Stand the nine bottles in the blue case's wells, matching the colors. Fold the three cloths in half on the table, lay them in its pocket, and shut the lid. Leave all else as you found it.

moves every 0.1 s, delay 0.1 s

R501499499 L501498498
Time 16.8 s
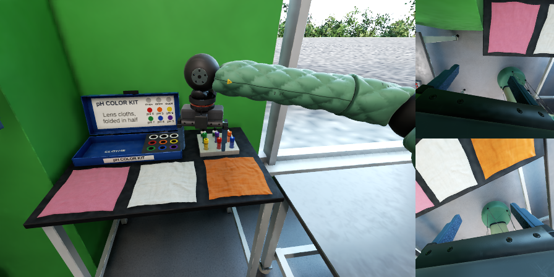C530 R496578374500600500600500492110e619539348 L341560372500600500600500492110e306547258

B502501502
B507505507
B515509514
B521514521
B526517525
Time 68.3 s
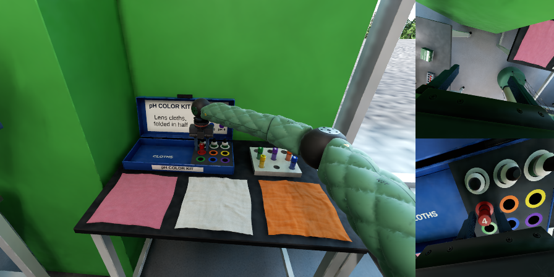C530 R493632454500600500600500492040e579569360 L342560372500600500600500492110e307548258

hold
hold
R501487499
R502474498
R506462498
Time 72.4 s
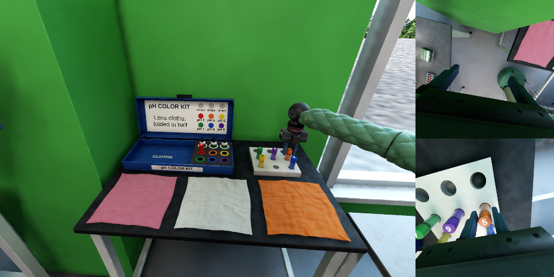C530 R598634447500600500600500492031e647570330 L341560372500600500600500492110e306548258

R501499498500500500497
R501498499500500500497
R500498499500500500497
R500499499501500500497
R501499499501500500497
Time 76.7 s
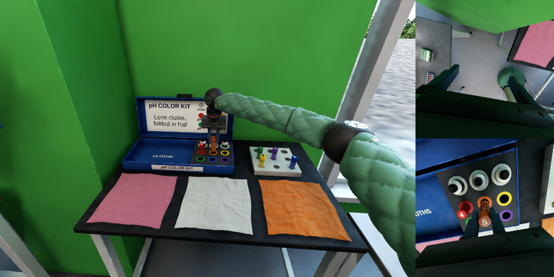C530 R507620453500600500600500492024e592564358 L341560372500600500600500492110e306548258

hold
hold
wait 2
R502498499
hold
hold
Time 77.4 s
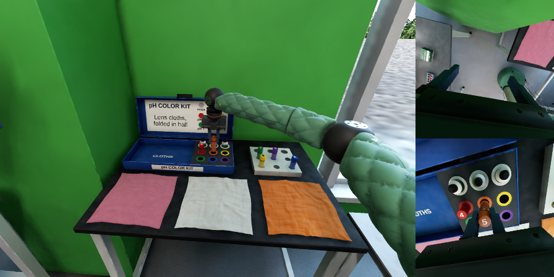C530 R507620453500600500600500492024e593564358 L341560372500600500600500492110e306548258

hold
R501499498500500500497
R501501498500500500497
R501503499500500500497
R501504499500500500497
R501504499500500501497
R501504498500500501497
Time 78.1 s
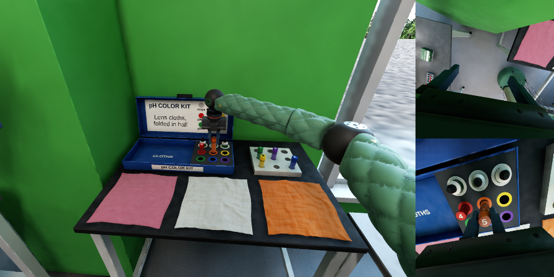C530 R507622453500600500600500492024e593565358 L341560372500600500600500492110e306548258

R501504498500500500497
R500504499500500500497
R500504499
R501504499
R501504499501500500497
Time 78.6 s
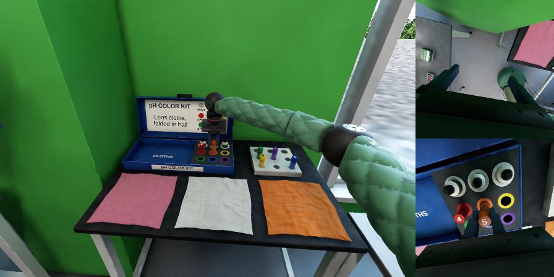C530 R507625453500600500600500492024e592567358 L341560372500600500600500492110e307548258

R501503499501500500497
R501503498500500500497
R501503499500500500497
R500504499
R500504499500500500497
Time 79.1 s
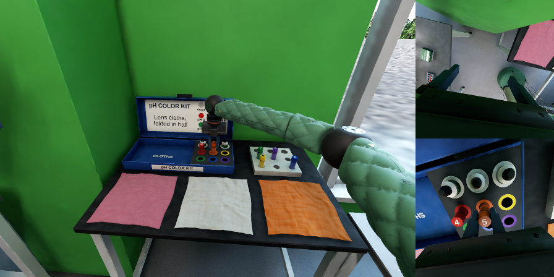C530 R507628453500600500600500492024e592568358 L341560372500600500600500492110e306548258

R501504498500500500497
R501504498500500500497
R501504498500500500497
R501503499500500500497
R501501499500500500497
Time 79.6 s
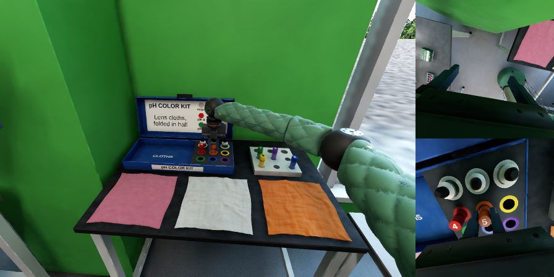C530 R507631453500600500600500492024e592569358 L341560372500600500600500492110e306548258

hold
hold
R501500499500500500516
hold
hold
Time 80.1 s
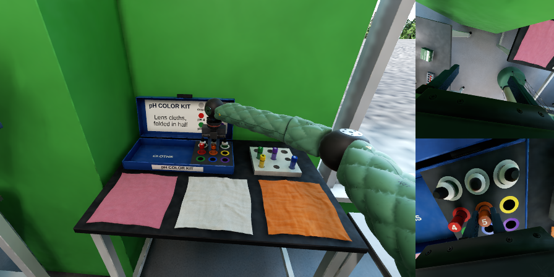C530 R507632453500600500600500492040e592570358 L341560372500600500600500492110e307547258

R500498498
hold
hold
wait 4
R500499499
hold
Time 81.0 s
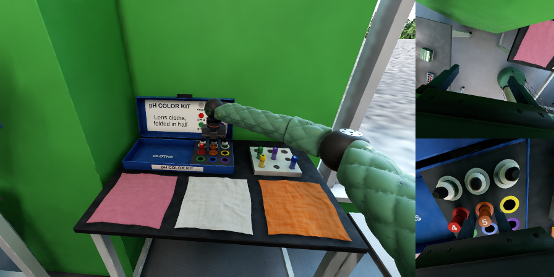C530 R507632453500600500600500492040e592570358 L341560372500600500600500492110e306548258

hold
R501487499
R502474498
R505462497
R510459495
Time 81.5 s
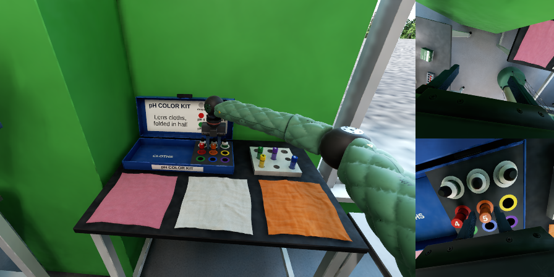C530 R507625453500600500600500492040e593565358 L341560372500600500600500492110e307548258

R525469491
R538485486
R545494484
R546498483
R546499482
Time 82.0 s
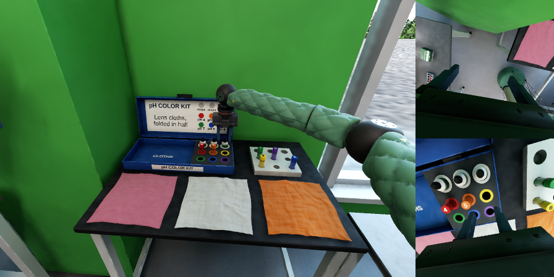C530 R524614447500600500600500492040e612561352 L341560372500600500600500492110e306547258

R545499482
R544498483
R546499483
R545499483
R545502483
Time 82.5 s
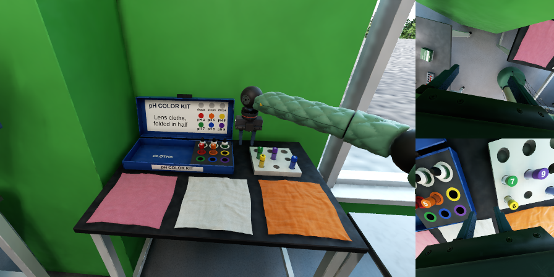C530 R548615438500600500600500492040e634562340 L341560372500600500600500492110e306548258

R538514486
R527527490
R514533494
R504531498
R501525499
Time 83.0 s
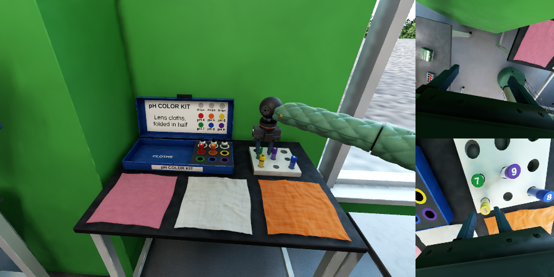C530 R562626433500600500600500492040e642568334 L341560372500600500600500492110e306548258

R500517499e493508504
R501508498e494503504
hold
hold
hold
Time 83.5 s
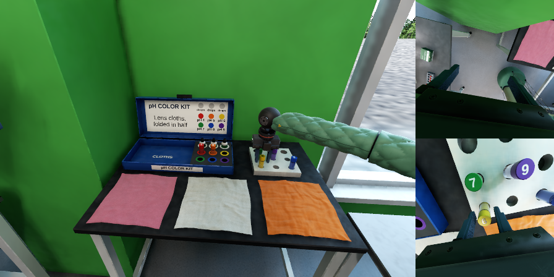C530 R562634433500600500600500492040e642570334 L341560372500600500600500492110e306548258

hold
hold
R501499499500500500497
R501499499500500500497
hold
R500498499500500501497
